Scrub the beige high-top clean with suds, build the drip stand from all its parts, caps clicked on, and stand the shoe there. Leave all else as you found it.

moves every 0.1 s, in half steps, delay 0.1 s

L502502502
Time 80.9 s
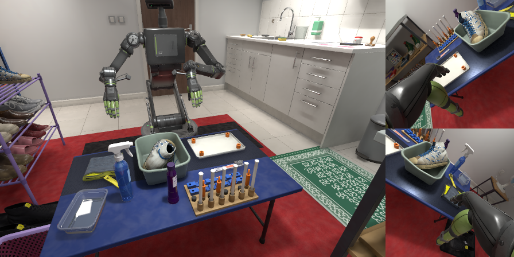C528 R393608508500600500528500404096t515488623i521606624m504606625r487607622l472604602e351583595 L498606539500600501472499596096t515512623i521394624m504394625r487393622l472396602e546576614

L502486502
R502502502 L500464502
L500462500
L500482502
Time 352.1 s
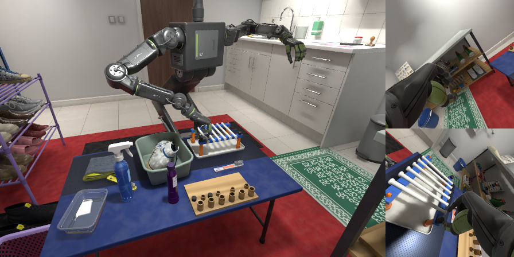C528 R514624466506599491598496519016t515525624i515569626m506544574r490540566l479539559e418549467 L646545546510593463476538589030t515476624i521431626m504430625r487429621l473428610e599507652

R516502501519500513500
R508502502
R502502504502500502500
hold
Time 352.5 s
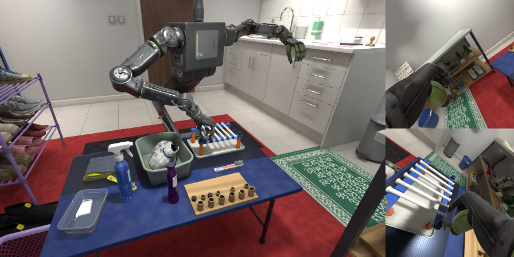C528 R516624467500600500598500520016t515525624i515569626m506544574r490540566l479539560e422551465 L646546546510593463476538589030t515476624i521431626m504430625r487429621l473428610e599507652

hold
R502500506
R502500510
R502504508
R500508504
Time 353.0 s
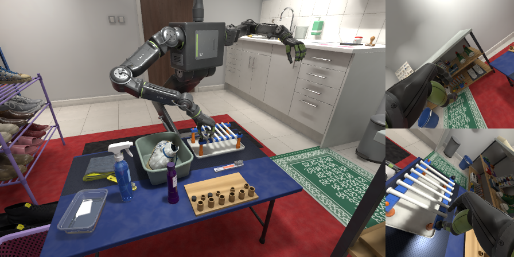C528 R516624468500600500598500519016t515525624i515569626m506544574r490540566l479539560e423551465 L646545546510593463476538589030t515476624i521431626m504430625r487429621l473428610e599507652

R500512502
R498518504
R498524504
R496530504
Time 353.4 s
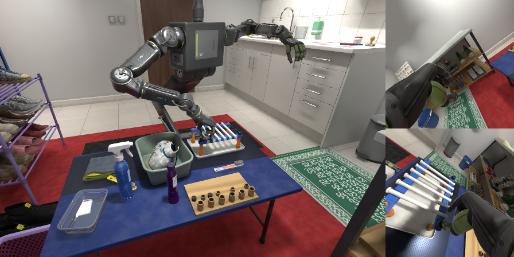C528 R517625467500600500598500519015t516526624i515569626m506544574r490540566l479539560e423552465 L646545546510592463476538589030t515476624i521431626m504430625r487429621l473428610e599507652

Rt499500501
R494528504
Rt498499501
hold
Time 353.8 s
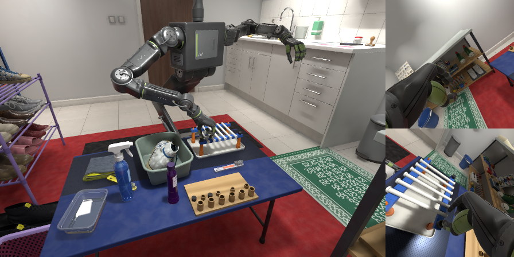C528 R517625467499600499598501519014t516527624i515569626m506544574r490540566l479539560e423552465 L646545546510592463476538589030t515476624i521431626m504430625r487429621l473428610e599507652

Rt497497502
hold
Rt496496502
Rt496495502
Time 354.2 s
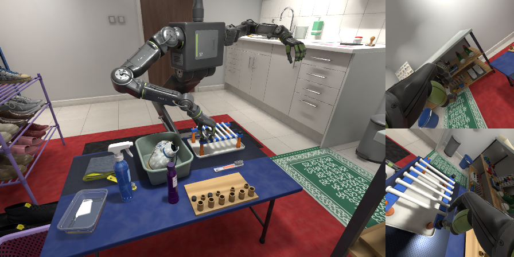C528 R517625467499600500598501519013t517528624i515569626m506544574r490540566l479539560e423552465 L646545546510592463476538589030t515476624i521431626m504430625r487429621l473428610e599507652

Rt496494501
Rt495493501
hold
Rt495493501
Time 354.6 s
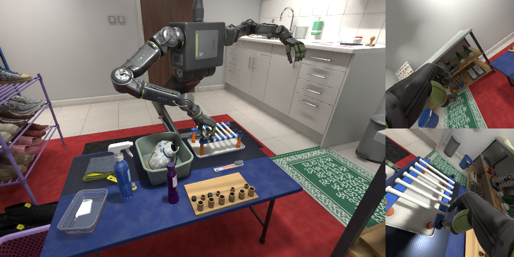C528 R517625467499600500598501519013t517528624i515569626m506544574r490540566l479539560e423552465 L646545546510592463476538589030t515476624i521431626m504430625r487429621l473428610e599507652

Rt495492501
hold
Rt495491502
Rt495491502
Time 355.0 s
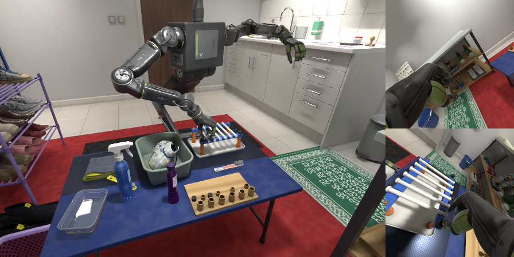C528 R517625467499600500598501519013t515528624i515569626m506544574r490540566l479539560e424553465 L646545546510592463476538589030t515476624i521431626m504430625r487429621l473428610e599507652

hold
Rt496490502
Rt496489502
hold
Rt495488502
